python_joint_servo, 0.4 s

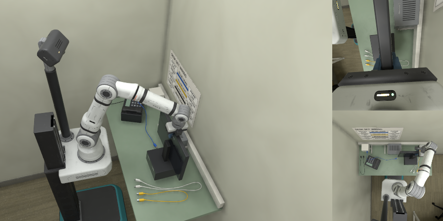R joints 23 14 96 10 77 -120, 508 -150 328, -5 21 -98, 100 7 -3, 22. Torso joints 592. Base. Camera 97 -1031 1458, 27 66 -70, 96 -28 10
arm.servo_j([0.405, 0.250, 1.675, 0.176, 1.345, -2.095])
arm.gripper.move(0.022)
torso.move(0.592)
base.move(0.000, 0.000, 0.000)

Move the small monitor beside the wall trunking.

arm.servo_j([0.381, 0.430, 1.392, 0.172, 1.444, -2.051])
arm.gripper.move(0.000)
torso.move(0.593)
